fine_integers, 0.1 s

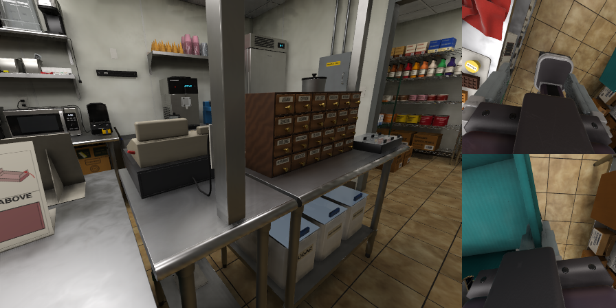R 358 -226 124, 21 0 -98, 0 -100 0, 13. L 358 243 243, 14 0 -99, 0 -100 0, 94. Base. Camera -428 1842 382, -71 -65 -28, -67 74 -3
35823,-22633,12385,-31235,-77,-3294,1314,35774,24299,24325,-31310,15,-2238,9393,0,0,0

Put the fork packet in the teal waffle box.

35876,-22630,12425,-31200,-70,-3317,717,35795,24279,24317,-31311,15,-2238,9393,1157,-444,601
